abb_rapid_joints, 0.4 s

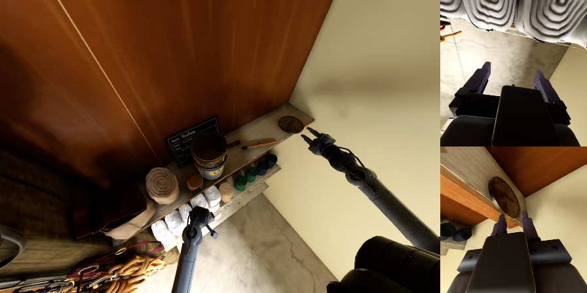R joints -49 41 45 106 -6 -4 -8, 393 -695 1312, 92 -33 -21, 4 -45 89, 35. L joints 10 -7 -39 71 -10 -84 50, 388 -51 982, 0 0 -100, 0 -100 0, 94. Torso joints 742. Camera 221 -42 1868, 50 -34 -80, -56 -83 0
T_ROB_R: MoveAbsJ [-49.4,41.4,45.2,105.8,-5.9,-4.1,-7.8], vmax, fine, tool0;
T_ROB_R: g_MoveTo 34.6;
T_ROB_L: MoveAbsJ [10.3,-7.1,-39.2,71.4,-10.2,-83.7,49.8], vmax, fine, tool0;
T_ROB_L: g_MoveTo 94.0;
Set_torso [742.2];

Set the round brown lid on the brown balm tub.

T_ROB_R: MoveAbsJ [-47.7,41.6,38.8,98.5,2.6,10.6,-24.3], vmax, fine, tool0;
